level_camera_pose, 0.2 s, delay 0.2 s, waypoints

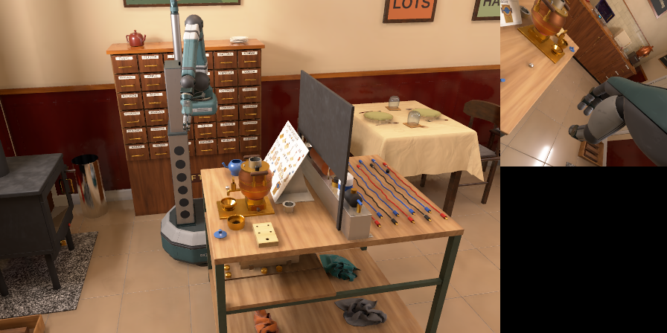R -334 709 1975, -11 99 -1, 5 0 -100, 32, tips 15 24 124, 22 71 125, 4 71 125. Base. Camera 974, 0 43 90, 100 1 0
R417677744489599499505500400032t500500500i500500500m500500500 B500500500

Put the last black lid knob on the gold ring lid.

R416677744490599500506501400032 B538499490
